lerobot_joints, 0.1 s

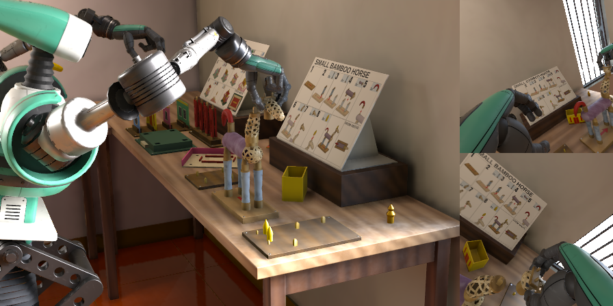R joints 146 50 -110 105 81 -68 58, 591 -167 299, 17 2 -98, 98 0 17, 27, tips 15 25 124, 24 68 125, 6 67 125, -10 42 56, -22 41 51. L joints 78 114 -35 124 135 -45 4, 432 286 363, 30 -47 -83, -87 22 -44, 39, tips 15 -20 124, 24 -74 125, 6 -74 125, -10 -41 66, -21 -39 60. Torso joints 165. Base. Camera -84 -1596 635, 36 89 -28, 93 -38 -3
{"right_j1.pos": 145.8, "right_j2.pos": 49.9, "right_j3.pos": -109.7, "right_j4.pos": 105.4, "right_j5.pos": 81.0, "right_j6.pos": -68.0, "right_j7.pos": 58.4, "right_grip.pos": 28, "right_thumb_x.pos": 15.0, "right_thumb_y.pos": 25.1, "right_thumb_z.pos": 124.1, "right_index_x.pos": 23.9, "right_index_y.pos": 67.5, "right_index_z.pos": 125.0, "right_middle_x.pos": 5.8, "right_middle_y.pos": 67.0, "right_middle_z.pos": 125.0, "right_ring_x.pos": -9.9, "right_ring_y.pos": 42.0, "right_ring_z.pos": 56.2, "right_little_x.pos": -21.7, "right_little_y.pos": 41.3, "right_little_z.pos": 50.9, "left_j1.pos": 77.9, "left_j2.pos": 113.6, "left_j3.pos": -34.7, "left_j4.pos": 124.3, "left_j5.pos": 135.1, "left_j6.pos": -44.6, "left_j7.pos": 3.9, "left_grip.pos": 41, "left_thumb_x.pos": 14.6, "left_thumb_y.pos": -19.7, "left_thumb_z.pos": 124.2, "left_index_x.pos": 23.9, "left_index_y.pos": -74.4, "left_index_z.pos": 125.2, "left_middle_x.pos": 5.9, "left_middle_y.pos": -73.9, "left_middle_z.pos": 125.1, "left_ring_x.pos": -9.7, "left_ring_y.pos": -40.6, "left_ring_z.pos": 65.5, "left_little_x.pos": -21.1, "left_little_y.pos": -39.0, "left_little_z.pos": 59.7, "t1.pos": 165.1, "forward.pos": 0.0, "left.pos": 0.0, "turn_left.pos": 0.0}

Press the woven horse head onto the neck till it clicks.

{"right_j1.pos": 149.1, "right_j2.pos": 44.5, "right_j3.pos": -107.1, "right_j4.pos": 102.2, "right_j5.pos": 85.5, "right_j6.pos": -72.2, "right_j7.pos": 58.4, "right_grip.pos": 13, "right_thumb_x.pos": 16.4, "right_thumb_y.pos": 34.6, "right_thumb_z.pos": 122.1, "right_index_x.pos": 23.1, "right_index_y.pos": 63.2, "right_index_z.pos": 124.0, "right_middle_x.pos": 5.6, "right_middle_y.pos": 61.7, "right_middle_z.pos": 123.4, "right_ring_x.pos": -10.4, "right_ring_y.pos": 41.5, "right_ring_z.pos": 56.7, "right_little_x.pos": -21.0, "right_little_y.pos": 40.6, "right_little_z.pos": 51.5, "left_j1.pos": 78.0, "left_j2.pos": 113.6, "left_j3.pos": -34.3, "left_j4.pos": 124.2, "left_j5.pos": 135.2, "left_j6.pos": -44.9, "left_j7.pos": 4.1, "left_grip.pos": 41, "left_thumb_x.pos": 14.5, "left_thumb_y.pos": -19.6, "left_thumb_z.pos": 124.3, "left_index_x.pos": 23.8, "left_index_y.pos": -74.5, "left_index_z.pos": 125.2, "left_middle_x.pos": 5.9, "left_middle_y.pos": -73.2, "left_middle_z.pos": 125.1, "left_ring_x.pos": -9.7, "left_ring_y.pos": -40.6, "left_ring_z.pos": 65.3, "left_little_x.pos": -20.8, "left_little_y.pos": -39.0, "left_little_z.pos": 59.7, "t1.pos": 163.5, "forward.pos": 0.1, "left.pos": 0.0, "turn_left.pos": 0.0}
